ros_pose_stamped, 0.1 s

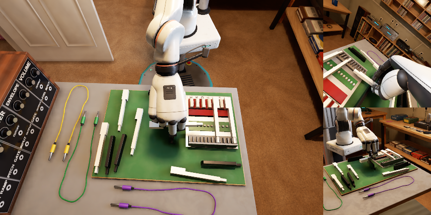R 644 -179 956, 3 -1 -100, 99 -15 3, 7, tips 21 52 176, 33 81 178, 8 80 178, -14 61 80, -31 59 72. Camera 894 -259 1545, -47 7 -88, 20 98 -3
pose: {position: {x: 0.6444, y: -0.1795, z: 0.9564}, orientation: {x: 0.757, y: 0.653, z: 0.009, w: 0.012}}
gripper: {position: 0.0067}
thumb: {thumb_x: 0.0211, thumb_y: 0.0522, thumb_z: 0.1764}
index: {index_x: 0.0331, index_y: 0.0807, index_z: 0.1781}
middle: {middle_x: 0.0084, middle_y: 0.0796, middle_z: 0.1780}
ring: {ring_x: -0.0140, ring_y: 0.0610, ring_z: 0.0795}
little: {little_x: -0.0313, little_y: 0.0594, little_z: 0.0724}

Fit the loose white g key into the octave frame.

pose: {position: {x: 0.6431, y: -0.1691, z: 0.9570}, orientation: {x: 0.797, y: 0.604, z: 0.005, w: 0.016}}
gripper: {position: 0.0000}
thumb: {thumb_x: 0.0228, thumb_y: 0.0669, thumb_z: 0.1718}
index: {index_x: 0.0319, index_y: 0.0737, index_z: 0.1758}
middle: {middle_x: 0.0086, middle_y: 0.0722, middle_z: 0.1747}
ring: {ring_x: -0.0142, ring_y: 0.0614, ring_z: 0.0792}
little: {little_x: -0.0305, little_y: 0.0589, little_z: 0.0727}
